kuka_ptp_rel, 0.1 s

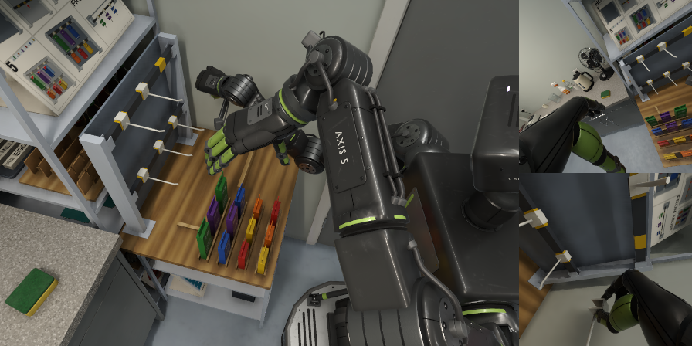R joints 40 24 9 93 -20 -83 -15, 550 -550 308, -4 -65 -76, 92 -32 22, 7, tips 15 30 124, 15 61 125, 7 44 63, -10 42 56, -22 41 51. L joints 135 4 -84 78 97 -98 74, 422 -67 583, 0 0 -100, -100 0 0, 96, tips 15 12 123, 21 -106 124, 4 -106 125, -13 -107 122, -28 -104 102. Torso joints 460. Base. Camera 418 304 1044, -2 -59 -80, -100 -2 4

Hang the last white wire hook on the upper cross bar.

R: PTP_REL {A1 4.68, A2 -0.22, A3 -1.28, A4 -3.60, A5 0.26, A6 -0.67, A7 -1.02}
R: GRIP(0.0)
